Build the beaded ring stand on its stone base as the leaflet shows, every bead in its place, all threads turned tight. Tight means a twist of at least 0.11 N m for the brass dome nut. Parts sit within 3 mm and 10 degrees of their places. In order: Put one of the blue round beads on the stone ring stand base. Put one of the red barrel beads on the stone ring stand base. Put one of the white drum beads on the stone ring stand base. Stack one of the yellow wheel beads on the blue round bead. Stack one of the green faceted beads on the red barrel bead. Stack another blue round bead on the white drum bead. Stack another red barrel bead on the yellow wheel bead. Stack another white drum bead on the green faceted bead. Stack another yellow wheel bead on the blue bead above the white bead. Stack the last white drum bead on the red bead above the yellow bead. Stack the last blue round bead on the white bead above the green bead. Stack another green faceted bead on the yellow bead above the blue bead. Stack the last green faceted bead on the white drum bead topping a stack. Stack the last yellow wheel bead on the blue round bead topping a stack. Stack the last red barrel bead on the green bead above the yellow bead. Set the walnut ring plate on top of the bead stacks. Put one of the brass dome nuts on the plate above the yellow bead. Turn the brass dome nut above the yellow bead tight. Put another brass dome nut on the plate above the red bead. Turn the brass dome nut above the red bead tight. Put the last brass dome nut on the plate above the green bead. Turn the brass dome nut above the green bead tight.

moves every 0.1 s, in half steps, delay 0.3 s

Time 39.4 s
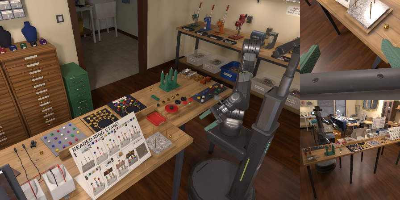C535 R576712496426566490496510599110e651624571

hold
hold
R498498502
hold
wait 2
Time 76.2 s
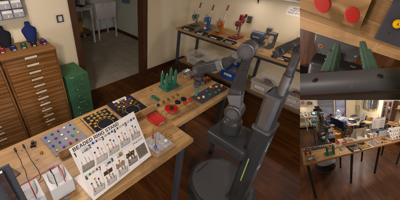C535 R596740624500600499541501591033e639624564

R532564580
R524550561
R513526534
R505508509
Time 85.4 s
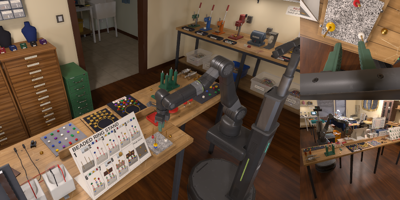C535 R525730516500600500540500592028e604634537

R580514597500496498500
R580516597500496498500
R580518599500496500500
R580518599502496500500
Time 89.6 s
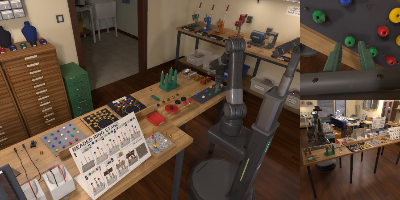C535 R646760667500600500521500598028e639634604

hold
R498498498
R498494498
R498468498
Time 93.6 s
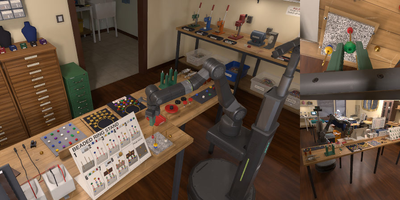C535 R505731519500600500545500590021e590642536

hold
hold
R502498502
R504498504
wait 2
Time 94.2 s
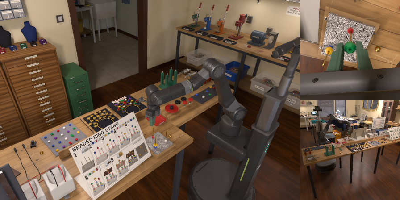C535 R505732520500600500545500589021e590642536

hold
R506512499
R510524497
R508522497
R504518498
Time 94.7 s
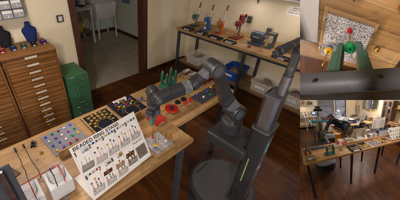C535 R505732520500600500545500589021e591642536

R504528500
R502542502
R502556502
R502564502
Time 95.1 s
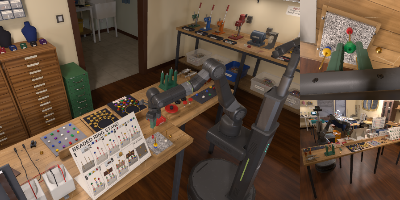C535 R506738519500600500545500589021e589643535

R502558502
R502540502
R502520500
hold
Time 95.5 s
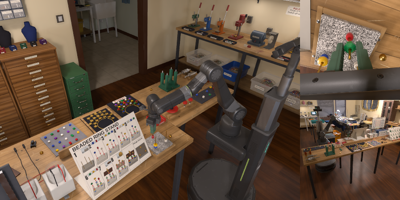C535 R506751519500600500545500589021e585646533

hold
hold
R502498502500500500510
R502498502500500500508
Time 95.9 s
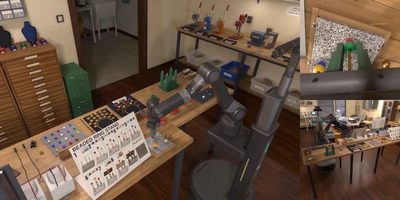C535 R506755519500600500545500589021e584647533

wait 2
R502492500
R502466500
R504434502
R509406509
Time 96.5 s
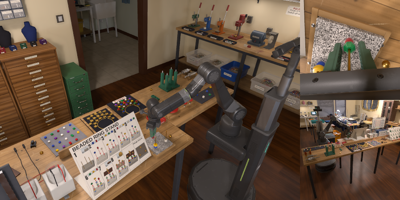C535 R506754519500600500545500589029e584647533

R522396522
R548424555
R574460584
R584476595
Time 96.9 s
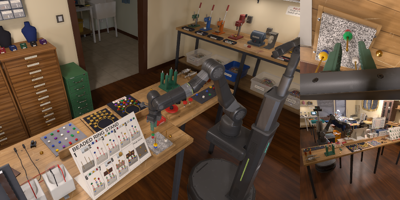C535 R508735522500600500545500589029e592640537

R584478595500498500500
R584482595
R584484597
R584492599
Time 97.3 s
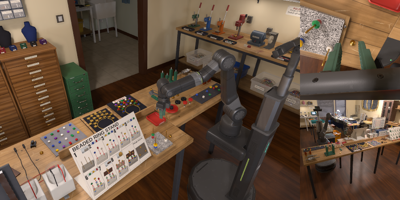C535 R525728541500600500544500590029e609630548

R584502601
R582514601
R580522601
R578526601
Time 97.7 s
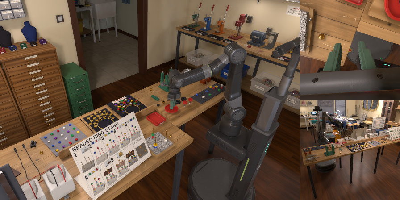C535 R544727563500600499544501590029e626625556

R578528601502498498500
R578528601
R578528601
R578528601
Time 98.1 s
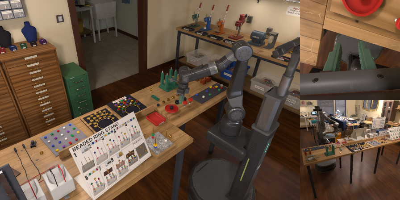C535 R563733588500600499543501590029e635624560

R578530603
R578530603
R578528601502498500500
R578528601
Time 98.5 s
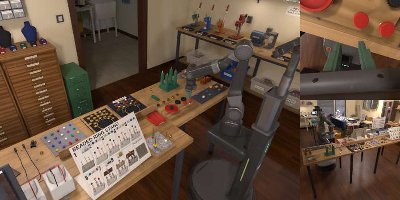C535 R581739610500600499543501590029e637624563

R578530603
R578530603
R578528603
R580528601
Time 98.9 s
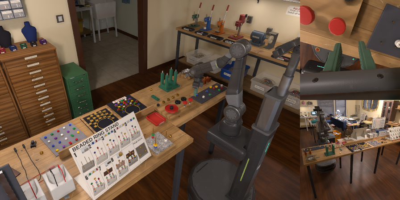C535 R595745630499600499543501591029e633625571

R578528603
R578528603502498498500
R576528599
R566524583
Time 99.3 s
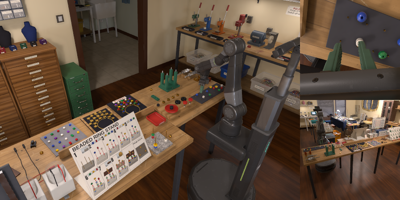C535 R613751652499600499543501590029e630629587

R550518564
R526510535
R509504511
hold
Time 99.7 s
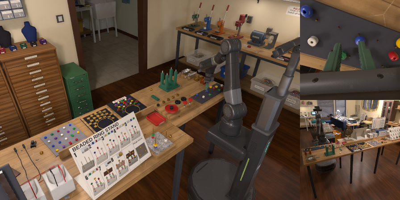C535 R627756670499600499542501591029e632634603

hold
hold
hold
R498498496
hold
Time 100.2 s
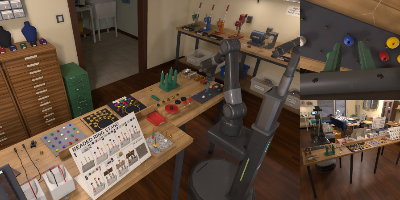C535 R628757672500600500542500591029e632635604

hold
hold
R500516496
R500532496
R500536496
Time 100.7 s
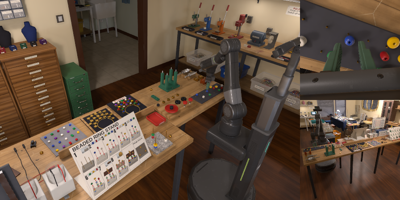C535 R628757672500600500542500591029e632635604

R500530496500500500487
R500518498
hold
hold
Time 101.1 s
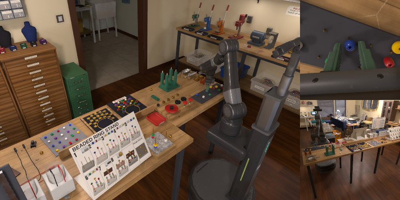C535 R628765671500600500542500591029e631637608

hold
hold
R500494498
R498466496
R493440487
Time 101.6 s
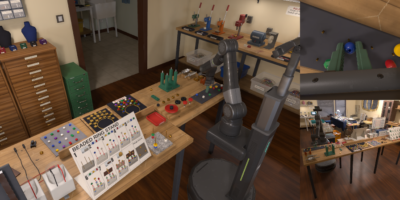C535 R628765671500600500542500591020e630637609

R473440453
R448452418
R436464401
R435472395
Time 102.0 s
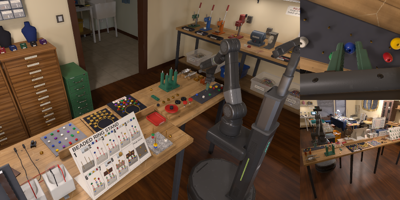C535 R625755667500600500542500591020e632633600

R435476393
R433476392
R433476392
R435478393
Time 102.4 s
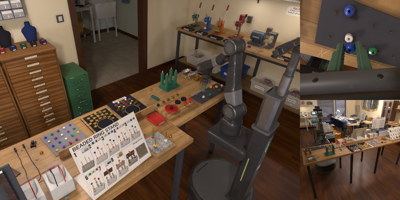C535 R610748644500600501542499591020e632627580

R435478395
R433476394
R433476394
R433478394
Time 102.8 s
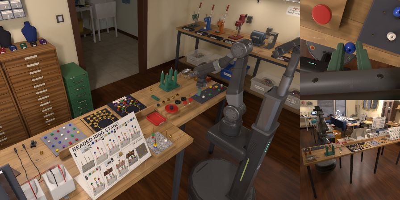C535 R596743621501600501542499591020e638624565

R433478394
R433476394
R431476394
R431478394
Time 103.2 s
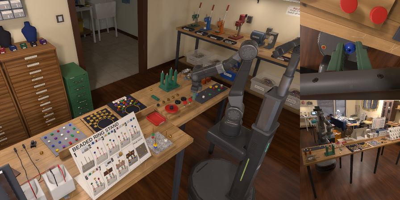C535 R581738597500600501542499591020e644623559

R433478394
R433476394
R431478394
R431480396
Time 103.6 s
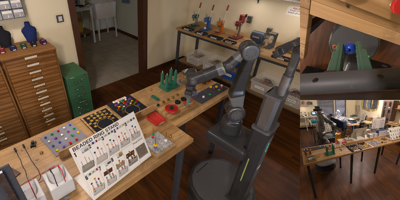C535 R564732571500600501542499591020e642623558

R431484396
R429490394
R429500394
R429508394
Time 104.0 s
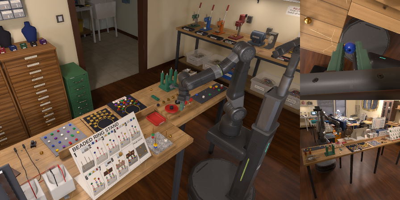C535 R549728548500600501542499591020e632624554

R429514396
R430514400
R441512415
R455510435
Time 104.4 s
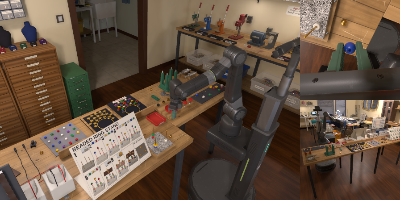C535 R535729527500600501542499591020e616629545

R476506465
hold
hold
hold
